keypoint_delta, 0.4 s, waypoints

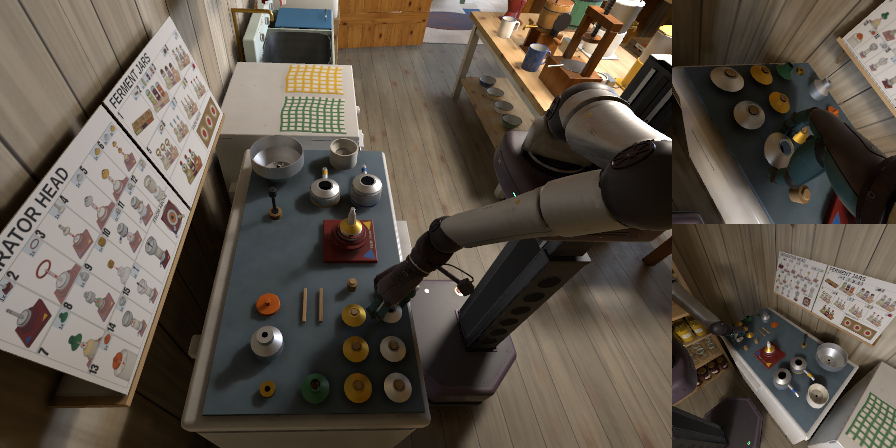R 159 748 364, -1 100 -1, -87 -1 -49, 55, tips 15 12 124, 24 82 125, 6 81 126, -10 40 64, -21 39 58. Base. Camera 801, 3 77 64, 100 -4 0

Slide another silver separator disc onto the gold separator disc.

R486414535496499498503499502t500501500i500499500m500499500r500500500l499500501 B500500500
